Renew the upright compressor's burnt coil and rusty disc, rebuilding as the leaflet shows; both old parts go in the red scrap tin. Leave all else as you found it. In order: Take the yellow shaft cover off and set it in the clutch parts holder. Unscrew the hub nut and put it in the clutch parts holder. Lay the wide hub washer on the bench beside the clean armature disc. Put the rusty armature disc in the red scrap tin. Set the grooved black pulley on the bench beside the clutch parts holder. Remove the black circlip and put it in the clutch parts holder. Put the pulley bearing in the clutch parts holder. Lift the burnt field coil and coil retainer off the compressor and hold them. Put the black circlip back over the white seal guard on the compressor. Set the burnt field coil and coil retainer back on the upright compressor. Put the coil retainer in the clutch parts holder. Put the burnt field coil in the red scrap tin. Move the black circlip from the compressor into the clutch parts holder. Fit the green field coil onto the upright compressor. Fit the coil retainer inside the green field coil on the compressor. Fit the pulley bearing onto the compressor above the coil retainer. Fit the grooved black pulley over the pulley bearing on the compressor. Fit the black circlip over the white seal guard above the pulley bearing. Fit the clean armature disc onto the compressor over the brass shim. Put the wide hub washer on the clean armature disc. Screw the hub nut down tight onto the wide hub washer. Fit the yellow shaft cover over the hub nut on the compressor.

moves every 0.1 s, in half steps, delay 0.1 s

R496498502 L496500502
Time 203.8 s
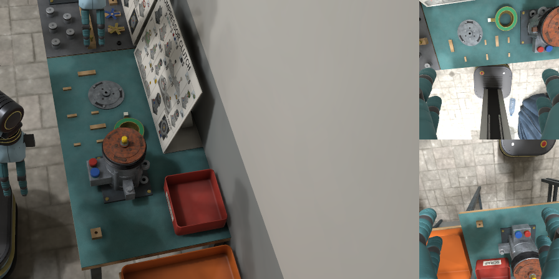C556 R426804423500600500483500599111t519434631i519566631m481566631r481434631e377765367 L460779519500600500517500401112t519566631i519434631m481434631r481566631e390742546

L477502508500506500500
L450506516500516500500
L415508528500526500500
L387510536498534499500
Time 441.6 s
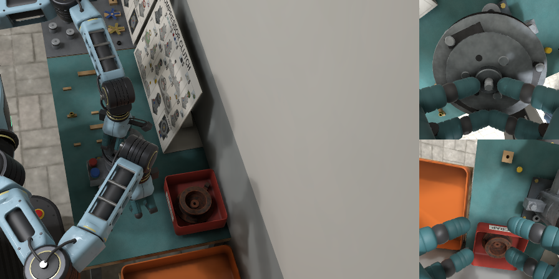C556 R497826417500600500456500590032t519476609i519524609m481524610r481476609e459783352 L481840469499600500476500403015t519515609i519484609m481495607r481504607e442775534

hold
hold
hold
L496498502t500492495i500513490m500511491r500489491
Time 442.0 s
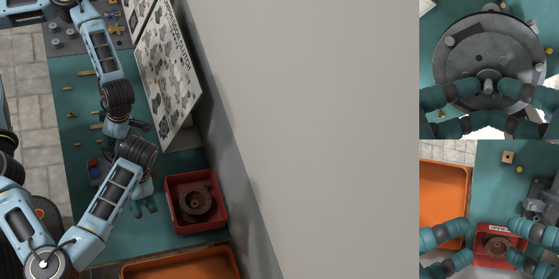C556 R497826417500600500456500590032t519476609i519524609m481524610r481476609e459783352 L481841468500600500476500403015t519515609i519484609m481495607r481504607e443775534

Lt500500499i500499500m500500501r500500501
Lt500502500i500498500m500498500r500502500
L496494502t500505500i500495500m500496499r500504499
L497472505t500510501i500490501m500485499r500515499
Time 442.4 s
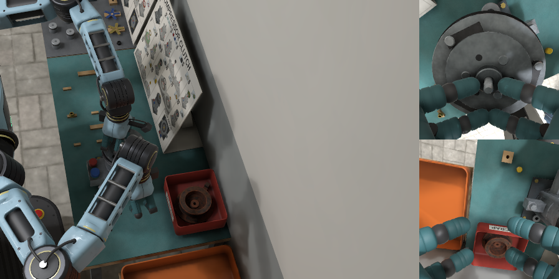C556 R497826417500600500456500590032t519476609i519524609m481524610r481476609e459783352 L481841469500600500476500403017t519516608i519483609m481493609r481507609e443775534

L496448512500498500500t500506500i500493500m500485500r500515500
L494440533500496500500t500503500i500497500r500513501
L490450556500492500500
L485480585500488500500m500497501e472482568
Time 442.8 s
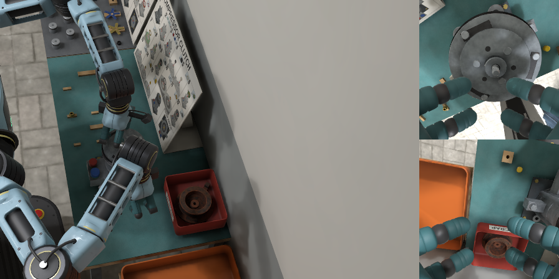C556 R497826417500600500456500590032t519476609i519524609m481524610r481476609e459783352 L480832473500600500478500402031t519523609i519476609m481478608r481521609e440771539

L483508605500484500500
L480534616502484501500
L479548617502484501500
L480556616502484501500
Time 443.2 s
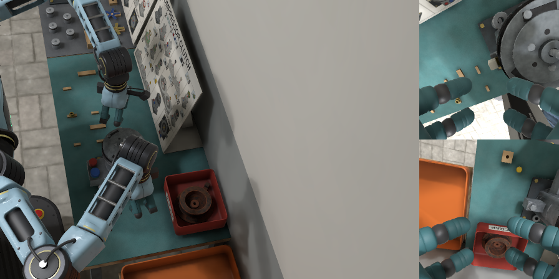C556 R497826417500600500456500590032t519476609i519524609m481524610r481476609e459783352 L478835489501600500486500401030t519523609i519477609m481477609r481522609e435771551

L482560614502484501500
L480562613502484501500
L480562613502484501500
L480562613500484500500
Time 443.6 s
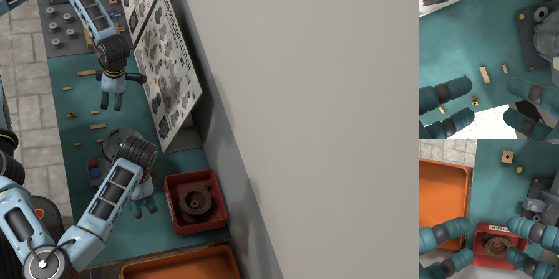C556 R497826417500600500456500590032t519476609i519524609m481524610r481476609e459783352 L474847512500600500498500400030t519523609i519477609m481477609r481523609e424777568

L483562612500484500500e443526553
L483562612500482500500e444520546
L481562611502484501500e445520540
L481562611502484501500
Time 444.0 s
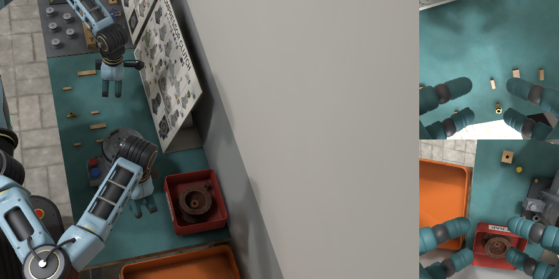C556 R497826417500600500456500590032t519476609i519524609m481524610r481476609e459783352 L471857529500600499507499400030t519523609i519477609m481477609r481523609e415780575

L481560611503484500500
L482560614501484498500
L483562612501484498500
L481564611500484500500
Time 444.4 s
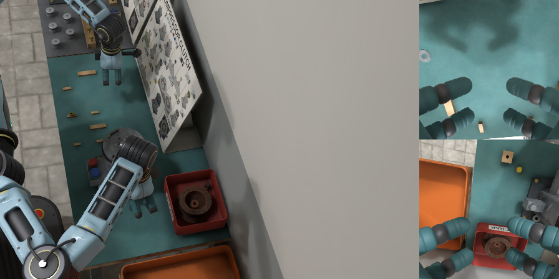C556 R497826417500600500456500590032t519476609i519524609m481524610r481476609e459783352 L468867549500600499516499401030t519523609i519477609m481477609r481523609e405785581

L483566608502484501500
L483574601503484500500
L485576587503486500500
L489556558
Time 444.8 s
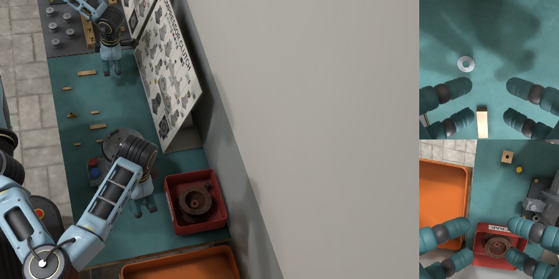C556 R497826418500600500456500590032t519476609i519524609m481524610r481476609e459783352 L465880567499600499526500403030t519523609i519477609m481477609r481523609e399790584

hold
L498506506
hold
hold
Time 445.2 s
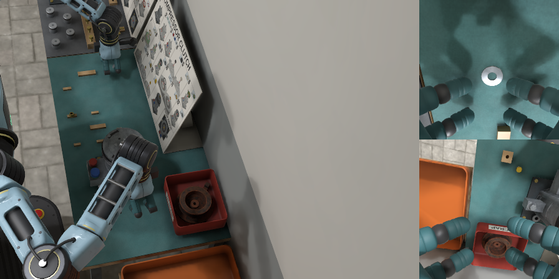C556 R497826418500600500456500590032t519476609i519524609m481524610r481476609e459783352 L464885573500600500528500404030t519523609i519477609m481477609r481523609e398793584

hold
hold
L501498498
L502498497
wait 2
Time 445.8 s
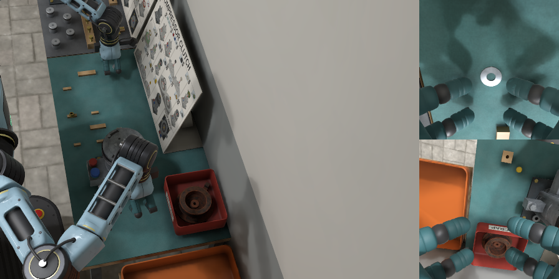C556 R497826418500600500456500590032t519476609i519524609m481524610r481476609e459783352 L465885573500600500528500404030t519523609i519477609m481477609r481523609e399793584

hold
Lt500499500i500501500m500501500r500499500
L498500499t500496498i500507497m500507497r500493497
Lt500497500i500503500m500503500r500497500
L498502499t500494497i500509495m500509495r500491495
L498506499t500501501i500500501m500500501r500501501
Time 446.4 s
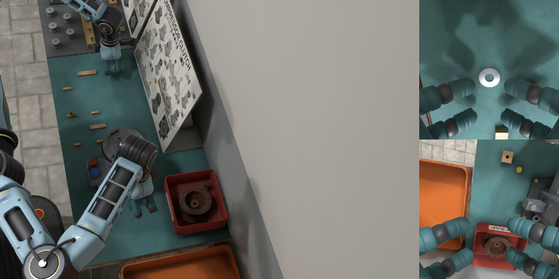C556 R497826418500600500456500590032t519476609i519524609m481524610r481476609e459783352 L465886572500600500528500404023t519520608i519481608m481481608r481519608e399793584

L497510500t500500501m500499501
L497510500r500504503
Lt500500501
Li500499501
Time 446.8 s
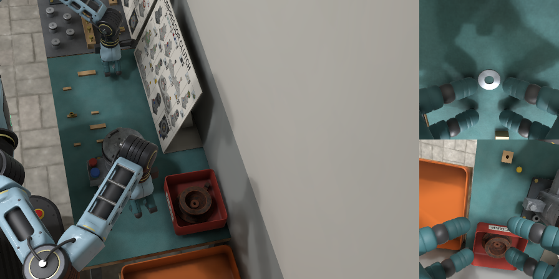C556 R497826418500600500456500590032t519476609i519524609m481524610r481476609e459783352 L465887572500600500528500404022t519519609i519481608m481482608r481519608e399794583

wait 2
Lt500496501i500504501m500505501r500496501
L499500502500498500500
Lt500495500i500505500m500505500r500495500
L499502502500500500500t500495500i500505500m500505500r500495500
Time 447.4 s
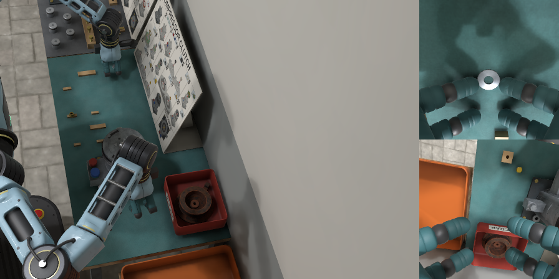C556 R497826417500600500456500590032t519476609i519524609m481524610r481476609e459783352 L465887572500600500529500404015t519515609i519484609m481485609r481516609e399794583

Lt500495500i500505500m500505500r500495500
Lt500495500i500505500m500505500r500495500
Lt500499500i500501500m500505500r500495500
Lt500500499m500505500r500495500
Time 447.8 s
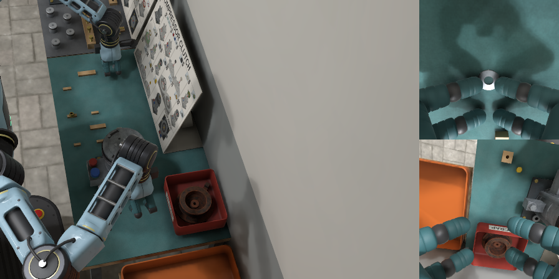C556 R497826417500600500456500590032t519476609i519524609m481524610r481476609e459783352 L465887572500600500528500404010t519512610i519486610m481491609r481510609e399794584

Li500500499m500505500r500495500
Lr500495500
Lt500498499i500503498m500501498r500499498
Lt500497498i500505497m500503497r500498497
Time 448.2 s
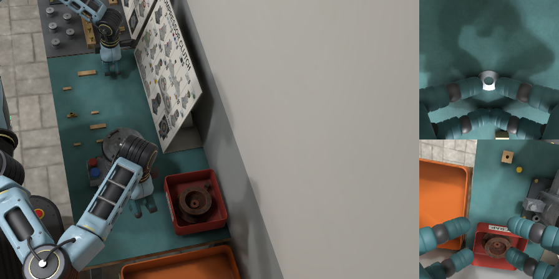C556 R497826417500600500456500590032t519476609i519524609m481524610r481476609e459783352 L465887572500600500528500404010t519513609i519486609m481494609r481507609e399794583

Lt500496498r500498497
Li500505498
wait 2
L497498500
L497492500
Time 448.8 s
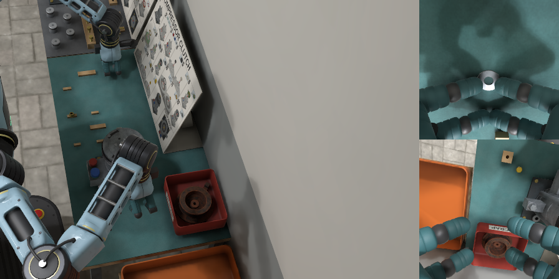C556 R497826417500600500456500590032t519476609i519524609m481524610r481476609e459783352 L465887572500600500528500404010t519512609i519486609m481494608r481507608e399794583

L498468499e496484502
L499440494e488470506
L502422477500504500500
R497500498 L504418452500508500500
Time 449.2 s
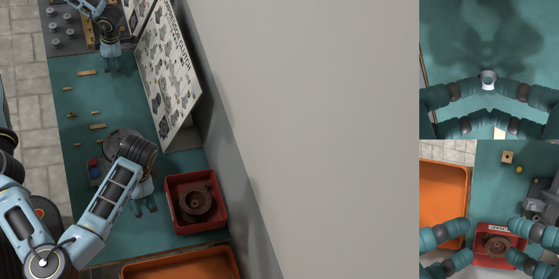C556 R497826418500600500456500590032t519476609i519524609m481524610r481476609e459784352 L465879571500600500528500404010t519512609i519486610m481494608r481507608e397790584

L509422424500512500500
L513430402499514502500
L515436388499516502500
L515438381499516502500
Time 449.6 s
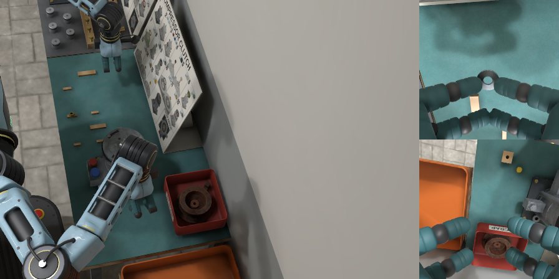C556 R496826417500600500456500590032t519476609i519524609m481524610r481476609e459784352 L467868559500600500521500402010t519512609i519486610m481494608r481507608e399786584

L513438380499516502500
L513438380499518502500t500498499i500506496e563468466
L515438381498518499500
L515438381498518499500
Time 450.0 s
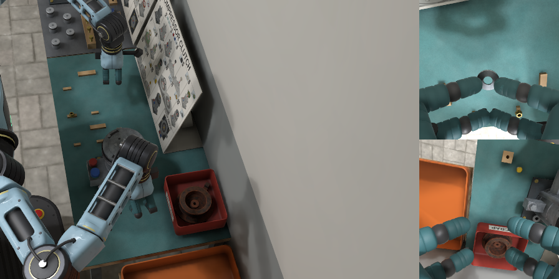C556 R497826417500600500456500590032t519476609i519524609m481524610r481476609e459783352 L471855535500600501510501400010t519512609i519486610m481494608r481507608e411780578

L515438381498516499500
L514438383499516502500
L515438381499518502500
L514438383497518500500
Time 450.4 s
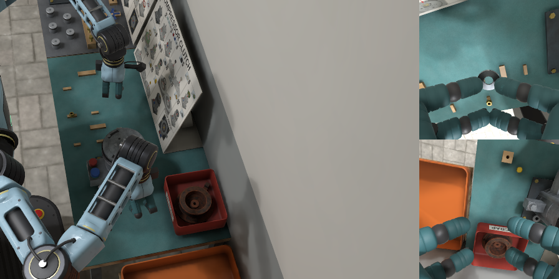C556 R497826417500600500456500590032t519476609i519524609m481524610r481476609e459783352 L474844514500600501499501400010t519512609i519486610m481494608r481507608e422776569

L514438383498518499500
L514440383498516499500e554470418
L514440383498516499500
L514442383498516499500
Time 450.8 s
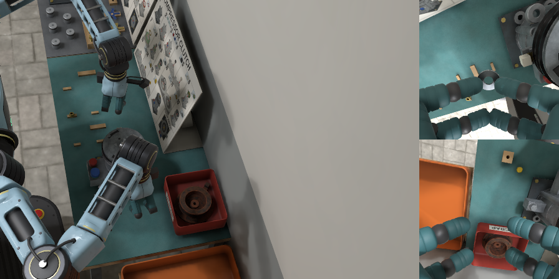C556 R497826417500600500456500590032t519476609i519524609m481524610r481476609e459783352 L477835496500600501490501400010t519512609i519487610m481494608r481507608e430772559

L513454387498518499500
L513474394498516499500
L511516410498514499500
L509550428498510499500
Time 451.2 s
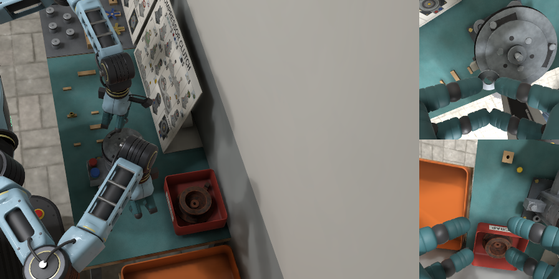C556 R497826417500600500456500590032t519476609i519524609m481524610r481476609e459783352 L480828476499600501480500402010t519512609i519487610m481494608r481507608e438768542

L504552456
hold
hold
hold
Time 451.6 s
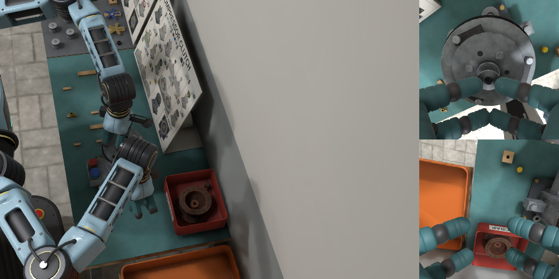C556 R497826417500600500456500590032t519476609i519524609m481524610r481476609e459783352 L481835468499600500477500403010t519512609i519487610m481494608r481507608e442772534

hold
hold
hold
L498500503
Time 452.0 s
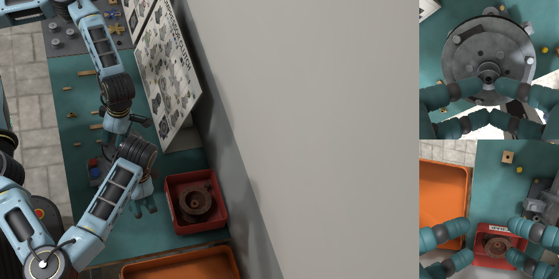C556 R497826417500600500456500590032t519476609i519524609m481524610r481476609e459783352 L481835468500600500477500403010t519512609i519487610m481494608r481507608e442772534

L497500505
hold
hold
hold
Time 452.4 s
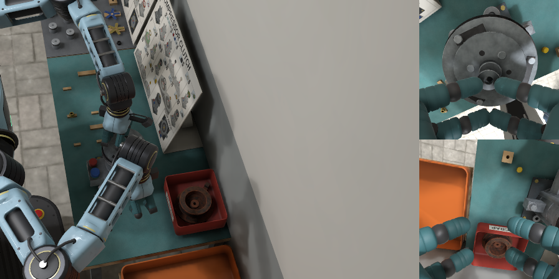C556 R497826417500600500456500590032t519476609i519524609m481524610r481476609e459783352 L481835469500600500477500403010t519512609i519487610m481494608r481507608e442772534

L496500499
L496502499
L496508499
L494516501
L496520502
L497520500
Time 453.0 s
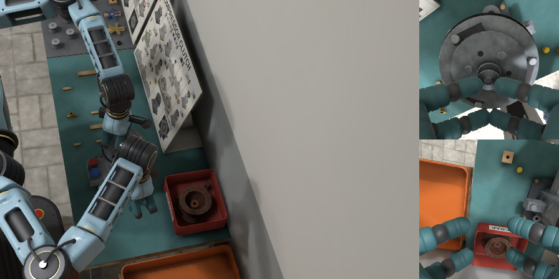C556 R497826417500600500456500590032t519476609i519524609m481524610r481476609e459783352 L481838469500600500477500403010t519512609i519487610m481494608r481507608e442774534

L497514500
hold
hold
hold
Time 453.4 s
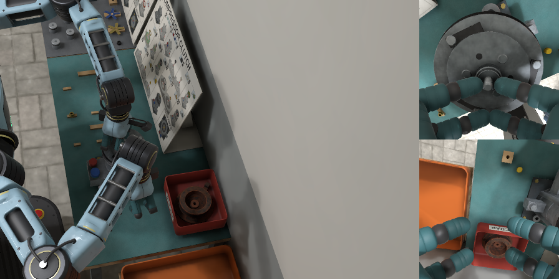C556 R497826417500600500456500590032t519476609i519524609m481524610r481476609e459783352 L481840468500600500477500403010t519512609i519487610m481494608r481507608e442774534

Lt500498499i500504497m500502499r500498499
Lt500499500i500502499m500501500r500499500
Lt500501500i500499500m500499500r500501500
L497494500t500503500i500496500m500497500r500503500
L497470500t500506500i500494500m500495500r500505500
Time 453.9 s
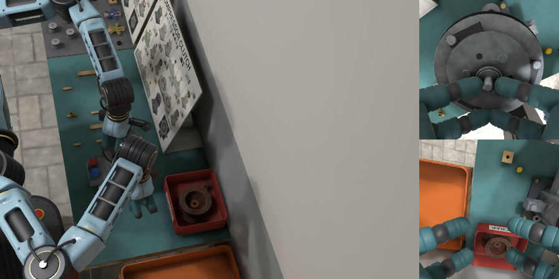C556 R497826417500600500456500590032t519476609i519524609m481524610r481476609e459783352 L481840468500600500477500403012t519513609i519486609m481493609r481508608e442774534

L497448500t500508500i500493500m500487500r500512500
L496452502
L496472502
Lm500495500r500504500
